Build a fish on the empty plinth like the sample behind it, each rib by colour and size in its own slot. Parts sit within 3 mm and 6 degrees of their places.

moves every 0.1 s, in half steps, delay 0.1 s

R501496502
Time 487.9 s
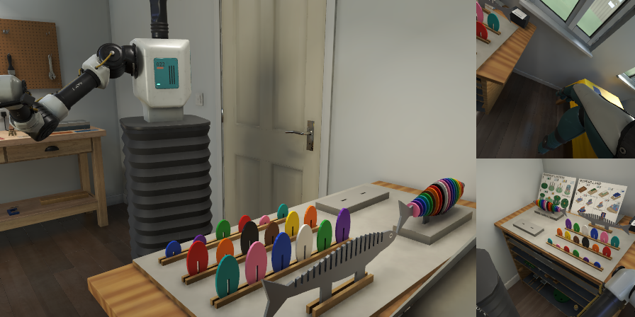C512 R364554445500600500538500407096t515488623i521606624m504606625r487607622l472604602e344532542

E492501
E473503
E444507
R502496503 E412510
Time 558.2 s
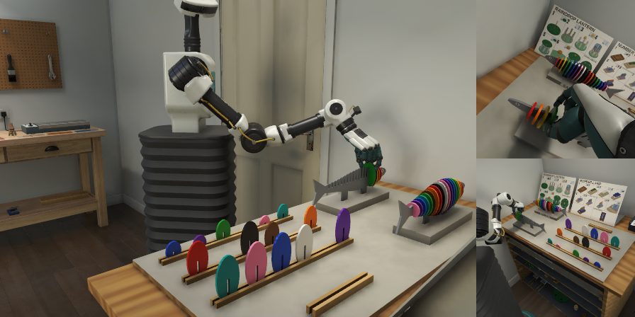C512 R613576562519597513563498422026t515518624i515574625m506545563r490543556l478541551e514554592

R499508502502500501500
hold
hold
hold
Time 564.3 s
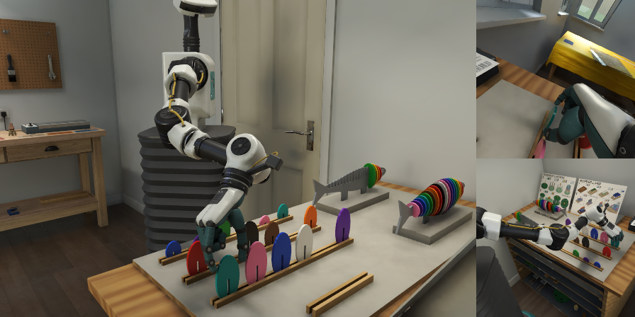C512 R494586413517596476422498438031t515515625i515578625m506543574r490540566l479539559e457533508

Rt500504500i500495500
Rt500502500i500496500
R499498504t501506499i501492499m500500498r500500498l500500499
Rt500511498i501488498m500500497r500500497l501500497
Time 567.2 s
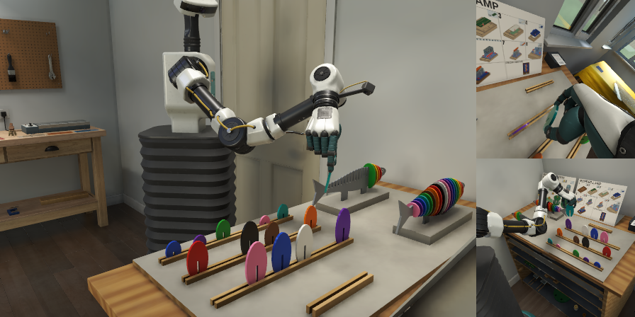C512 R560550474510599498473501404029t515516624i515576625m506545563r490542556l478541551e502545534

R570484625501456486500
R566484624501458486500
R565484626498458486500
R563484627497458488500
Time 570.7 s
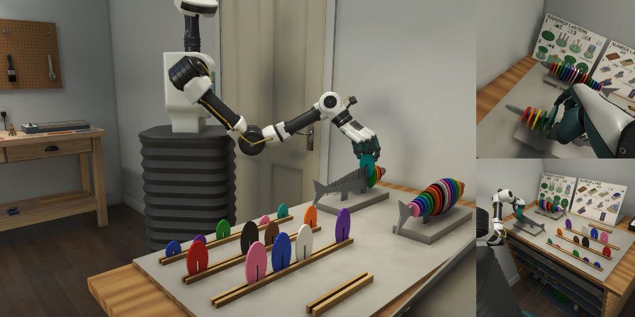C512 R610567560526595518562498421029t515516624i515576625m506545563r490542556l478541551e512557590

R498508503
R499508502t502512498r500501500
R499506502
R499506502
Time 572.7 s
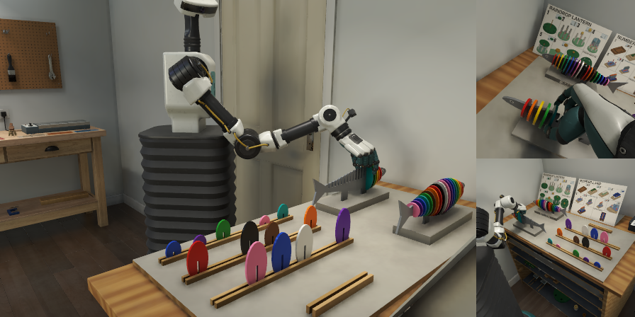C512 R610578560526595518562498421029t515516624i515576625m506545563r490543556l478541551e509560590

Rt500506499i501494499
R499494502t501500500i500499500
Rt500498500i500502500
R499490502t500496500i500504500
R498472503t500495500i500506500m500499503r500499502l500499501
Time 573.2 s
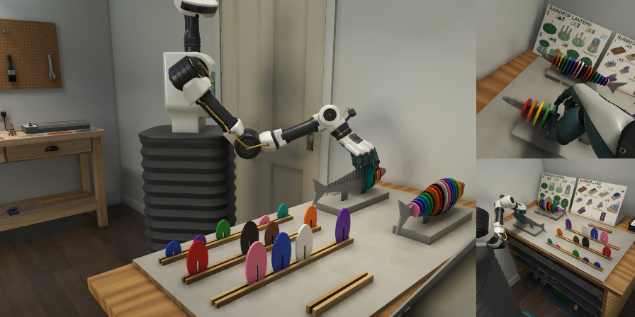C512 R610577560526595518562498421033t515514624i515579625m506545563r490543556l478541551e509559590

R496450502m500499506r500497503l501497503
R492426494498504499500t500498500r500498506l501498505
R482412480499508502500m500500506
R464420454499518502500m500500505r500500503
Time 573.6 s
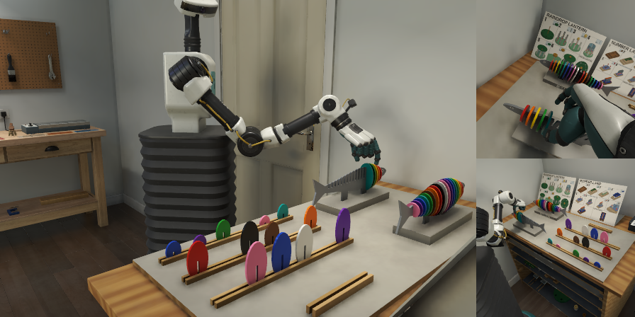C512 R608564558526595517560498420038t515510624i515583625m506544569r490540561l479539555e512556589

R447444430500526503500i500499500m500499505r500500502l500501503
R429472407500534503500r500500502
R420490393500540503500r500500502l500500503
R416502385500544503500m500500501r500500502
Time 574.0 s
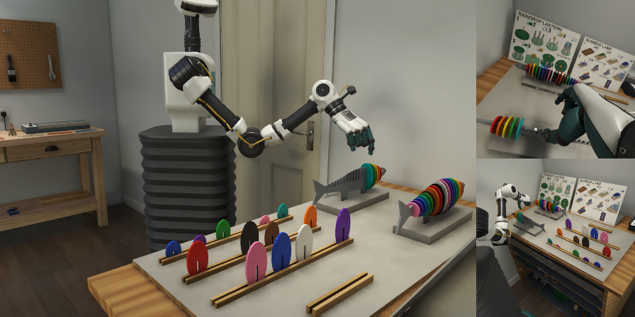C512 R595557540528595511540499408038t515510624i515583625m506543574r490540564l478540558e510559579

R416502385500544503500r500500502
R416502387499542504500
R414500386499542504500
R416500387499542504500
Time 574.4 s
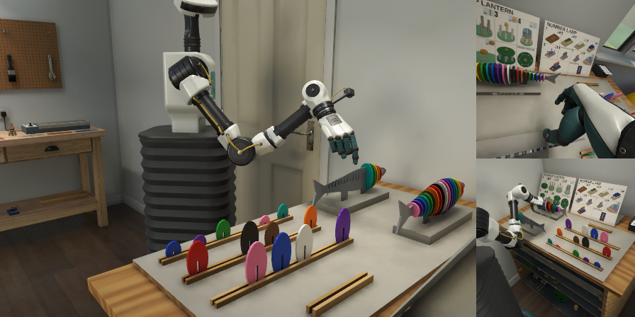C512 R578559515529596503510500400038t515510624i515582625m506543574r490540566l478539559e501561560

R416500387499544504500
R416500387500544503500
R417500386500544503500
R416500385499542504500
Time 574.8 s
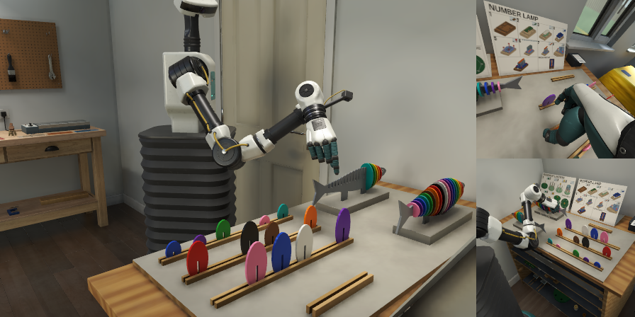C512 R561560491526596495479500402038t515510624i515582625m506543574r490540566l478539559e490558539

R417500386499542504500
R416500385499544504500
R414498386500544503500
R416498387500542503500
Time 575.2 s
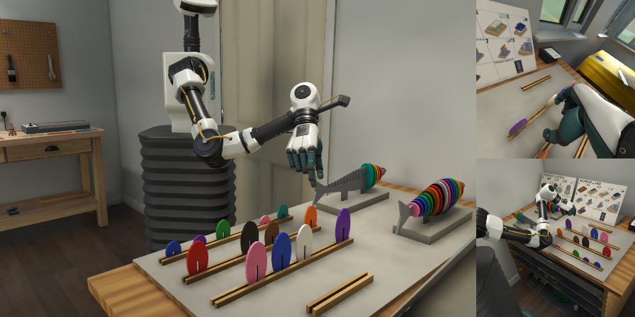C512 R544560466521597488450500413038t515510624i515582625m506543574r490540566l478539559e478549522

R419500387498542503500
R424508393498540503500
R432518406499536502500
R447540430500528503500
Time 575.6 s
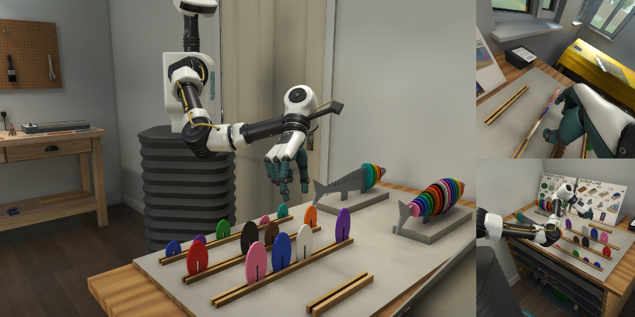C512 R528563443515597483428499431038t515510624i515582625m506543574r490540566l478539559e474540514

R464558454499518502500
R482560480499510502500
R494546495
R500522503
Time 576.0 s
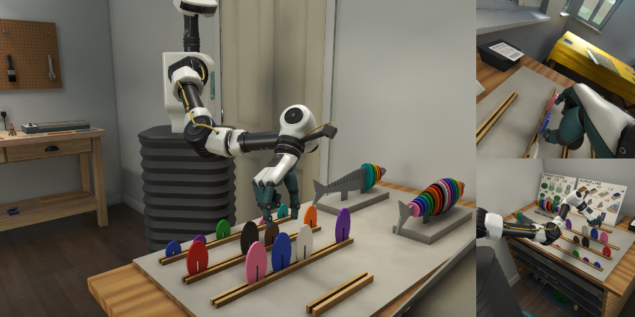C512 R523574436512597482422498438038t515510624i515582625m506543574r490540566l478539559e477541516

R499506504
hold
hold
hold
R499516504
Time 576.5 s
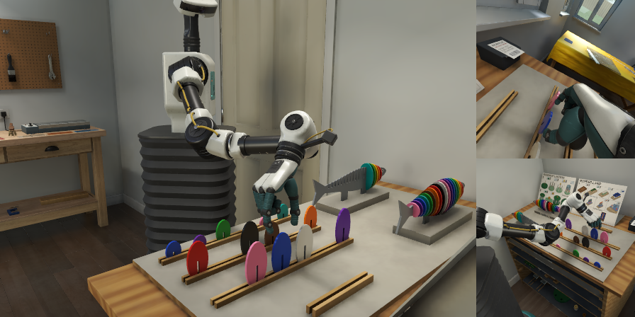C512 R523575436512597481422498438038t515510624i515582625m506543574r490540566l478539559e477541516

R499534504
R498542503
R499534502t500505500i500495500
R498526503
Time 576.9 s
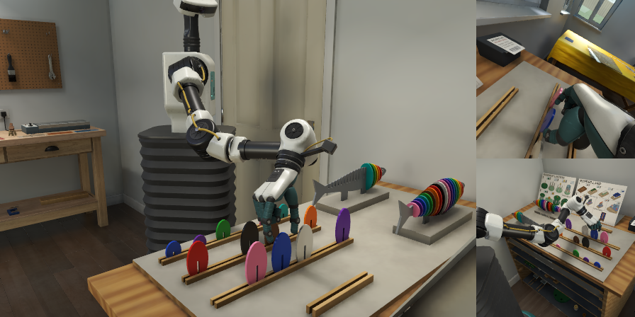C512 R523582436512597481422498438038t515510624i515582625m506543574r490540566l478539559e478544518

R499518504t500505500i500495500
R498508503t500504500i500495500
Rt500499500i500499500
Rt500504500i501495500m500500499
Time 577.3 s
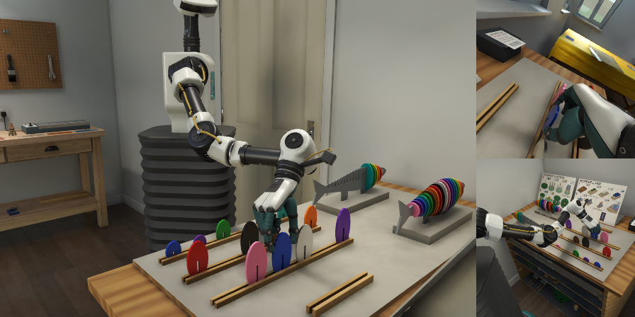C512 R523586436512597481422498438031t515515624i515578625m506543574r490540566l478539559e478545519

Rt500509499i501491499m500500497r500500497l501500498
Rt500512499i501488498
Rm500500497r500500497l501501497
Rt500512499i501488498m500500497r500500497l501500497
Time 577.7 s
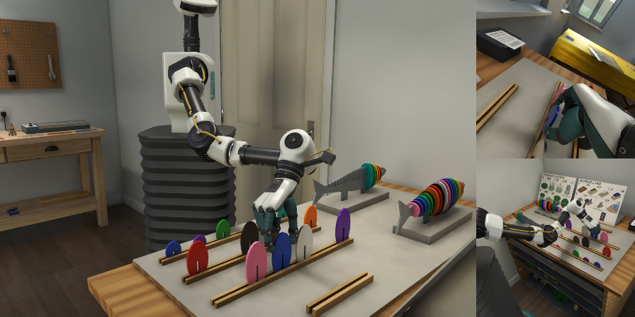C512 R523586436512597481422498438030t515515624i515576625m506543571r490540563l479539557e478545519

R500486503m500500497
R500466503m500500497r500500497l500500498
R500434503t501513498m500500497r500500497l500500498
R499404504
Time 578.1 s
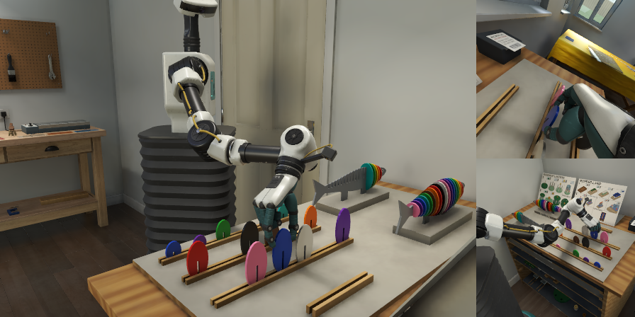C512 R523580436512597481422498438030t515515624i515576625m506544567r490540560l479540554e477543517

R509390519498492499500m500500497r500501497l500501498
R525396540498484499500
R544418569498474499500
R562448592498464499500m500501498r500501499l500501499
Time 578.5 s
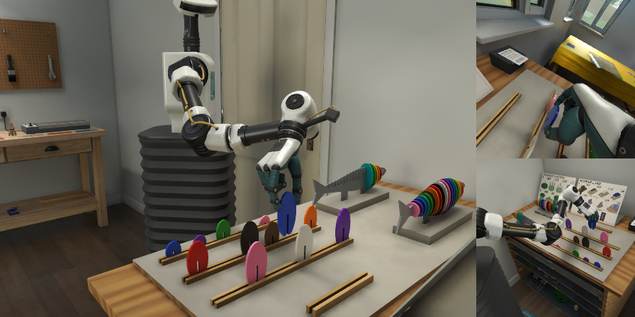C512 R528560443515597481429498430029t515516624i515576625m506544565r490541557l479541552e474539514

R575468608497456498500
R580476615497454498500
R583476617498454499500m500501499r499501499l500501499
R585476618498454499500
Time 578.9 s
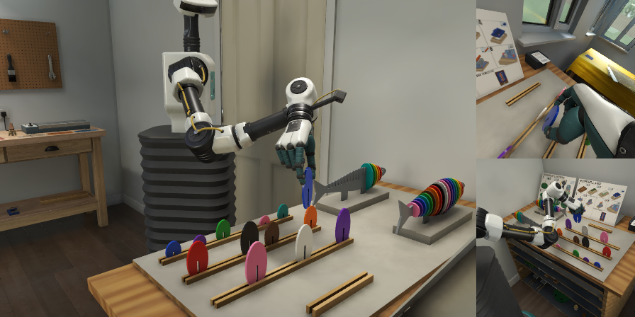C512 R544555466521597485454496411030t515516624i515576625m506545563r490542556l478542551e479548521

R583476617498454499500
R582476619497456500500
R580476617499456502500
R581476620499456502500
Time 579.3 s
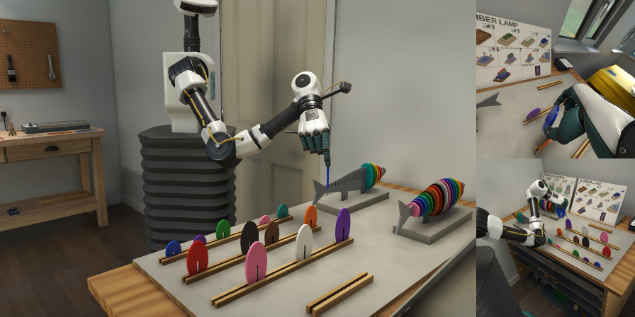C512 R562551490525597491484495401030t515516624i515576625m506545563r490542556l478542551e494556539

R579476619500456500500
R579474619500458500500
R578474618500458503500
R578474621500458503500
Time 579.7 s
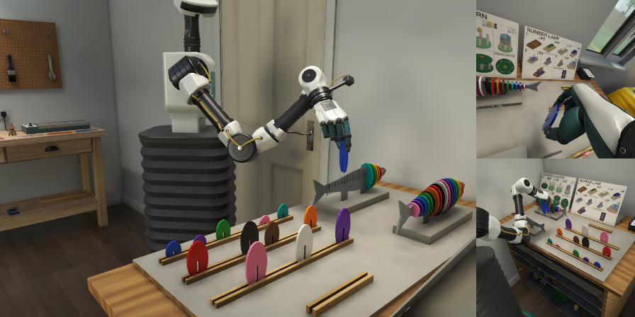C512 R579546515525597499515495401030t515516624i515576625m506545563r490542556l478542551e509556560

R577476619500458503500
R578476621502458501500
R576478617502460501500
R571486610502462501500
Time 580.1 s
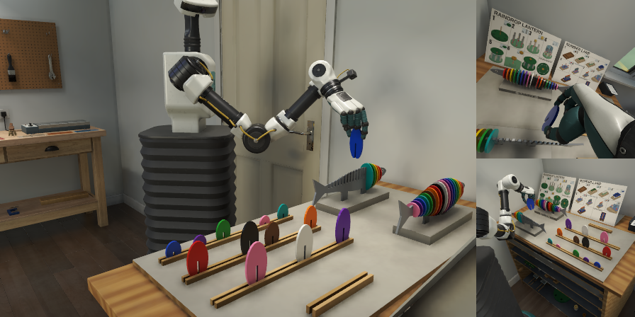C512 R595542540522597506543496410030t515516624i515576625m506545563r490542556l478542551e518550579

R562508599502466501500
R550540581502472501500
R535568555503482500500
R516586529503490500500
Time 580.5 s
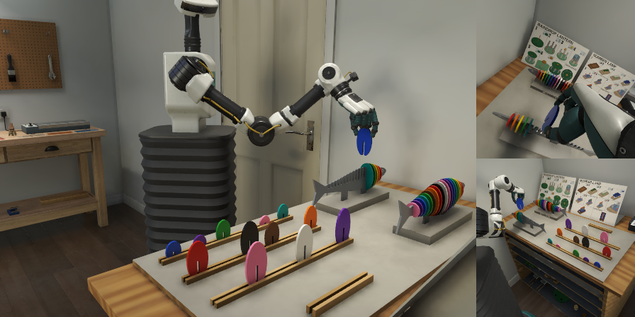C512 R606549557519598511561498421030t515516624i515576625m506545563r490542556l478542551e519549589

R503580510
R498562503
R499534502
R498512503
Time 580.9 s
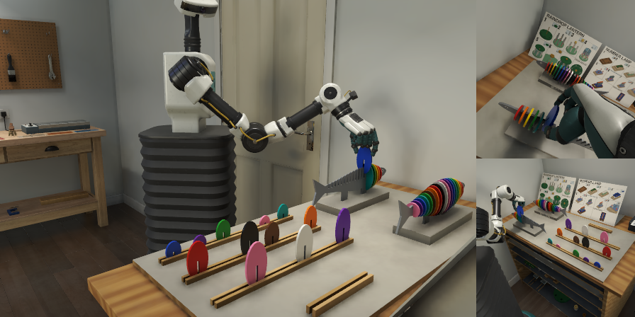C512 R607563558519597512562498421030t515516624i515576625m506545563r490542556l478542551e514554590

hold
hold
hold
R499498502
R499500502
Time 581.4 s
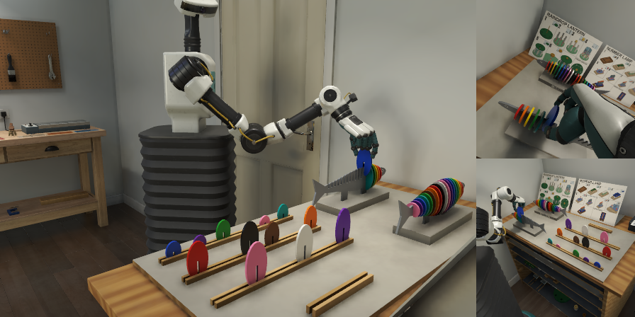C512 R607563558519597512562498421030t515516624i515576625m506545563r490542556l478542551e514554590

R499502502
R497504500
R497508500
R499508502
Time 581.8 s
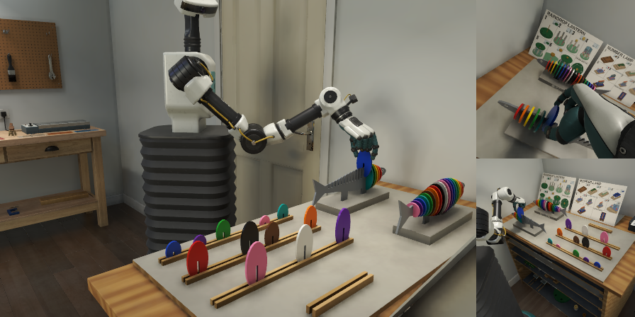C512 R607565557519597512562498421030t515516624i515576625m506545563r490542556l478542551e513555590

R499508502
R498508503
R498508503
R498508503
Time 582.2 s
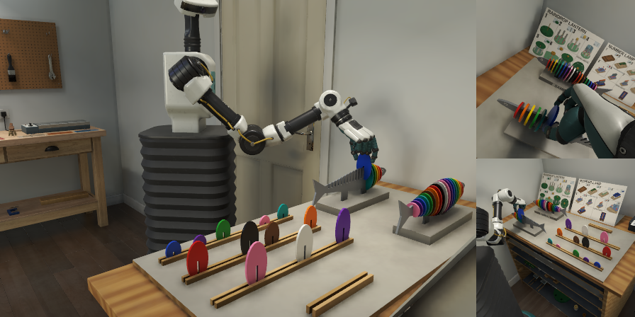C512 R607568558519597512562498421030t515516624i515576625m506545563r490542556l478542551e513556590

R499508502
R499508502
R499508502
R498508503
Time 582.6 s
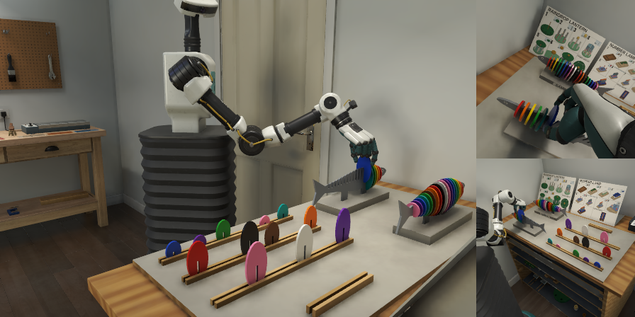C512 R607570557519597512562498421030t515516624i515576625m506545563r490542556l478542551e512557590

R498508503
R498508503
R499508502
R499508502
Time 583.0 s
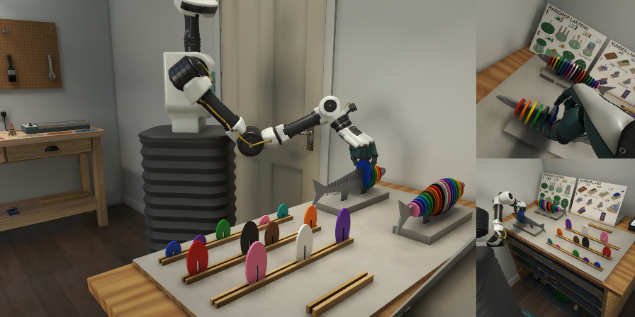C512 R607573558519597512562498421030t515516624i515576625m506545563r490542556l478542551e511557590

R499508502
R499508502502500501500
R499508502t502512499r500501500
R498508503
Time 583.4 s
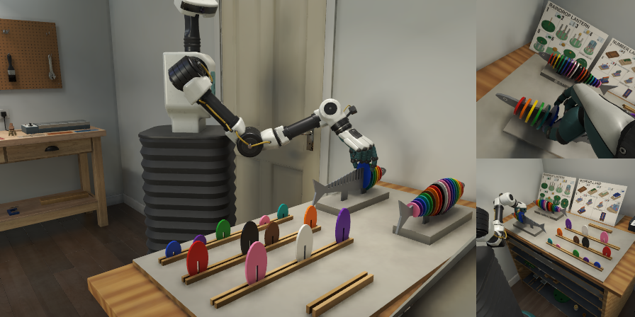C512 R607575557518597513562499421030t515516624i515576625m506545563r490542556l478542551e511558589

R498510503
R498508503
R499506502
hold
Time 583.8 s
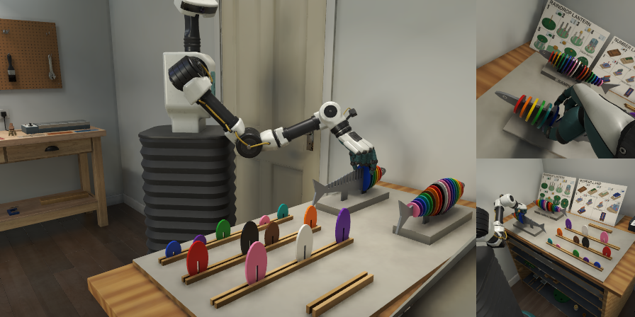C512 R607577557518597513562499421030t516515625i515576625m506545563r490543556l478542551e510559589

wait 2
Rt501506499i501494499
R499494504t500499500i500499500
Rt500498500i500502500
R498490503t500496500i500504500
R499474502t500495500i500506500m500499503r500499502l500499501
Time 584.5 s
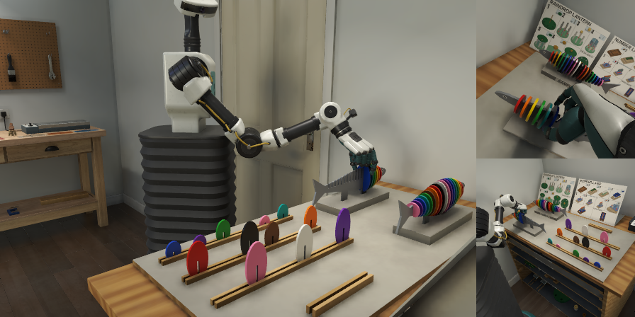C512 R607577558518597513562499421033t515513625i515578625m506545563r490543556l478542551e510558590

R497452500t500496500i500505500m500499506r500497503l501498505
R493426493500504500500t500498500r500499505l500499503
R487412481500512500500m500500506r500499503l501498505
R475422452500524497500m500500506r500500502l500500503
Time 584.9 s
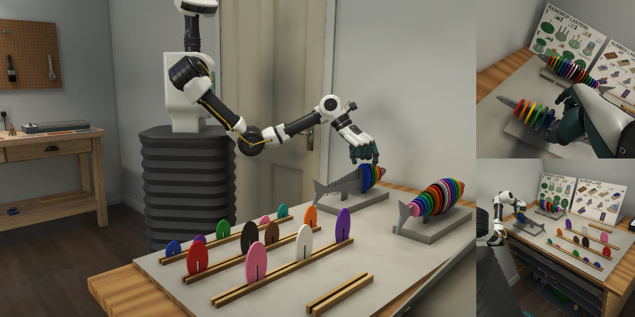C512 R606566556519597513560499420039t515509625i515583625m506544568r490541560l478541554e514555589

R463442429500538497500m500499505r500501504
R451472408500550497500r500501504l500500502
R446490394498558499500
R442502389498560499500m500500501r500500502
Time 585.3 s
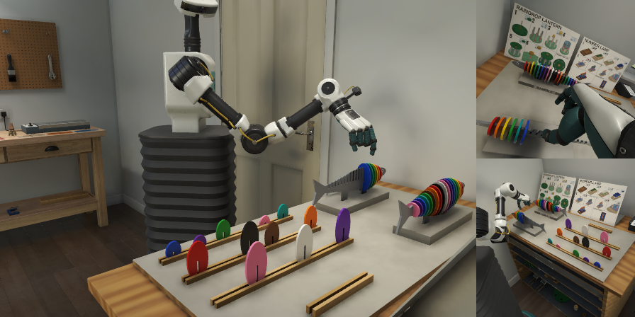C512 R599557540523597507535498406039t515509625i515583625m506543574r490542564l478540558e514555579

R443502387498562499500r500499501l501500501
R442504389500562497500
R444504390498560496500r500499501
R442502389497560498500l500499501
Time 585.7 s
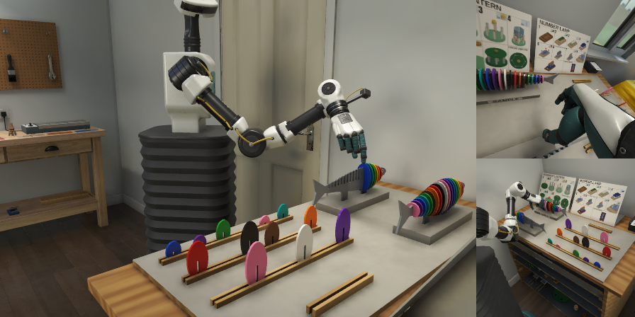C512 R587559516526597496491498400039t515509625i515583625m506543574r490541565l479540559e512555565

R444502390498560499500
R445502389500562497500
R445504389500560497500
R447510395498556499500
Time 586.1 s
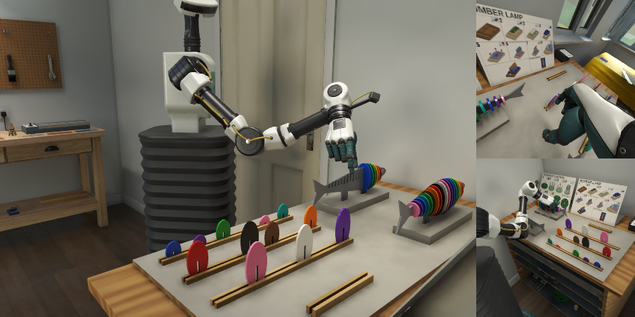C512 R576560492523596484450498413039t515509625i515583625m506543574r490540566l478539560e511548550

R452520409498552499500
R463540431498540499500
R474558454498526499500
R485558477498514499500
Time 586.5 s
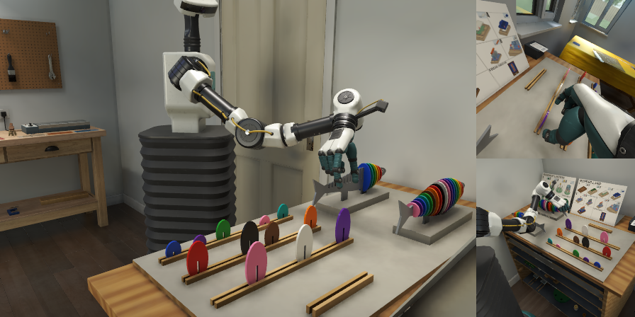C512 R567567474517596477425498434039t515509625i515583625m506543574r490540566l478539560e512543543

R493540493
R499518502
R499504504
R498498503500500500500
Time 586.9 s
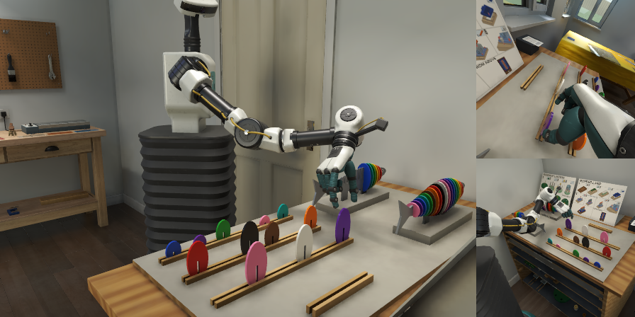C512 R566575471517596476422498438039t515509625i515583625m506543574r490540566l478539560e511543543

hold
hold
R498516503
R495536504
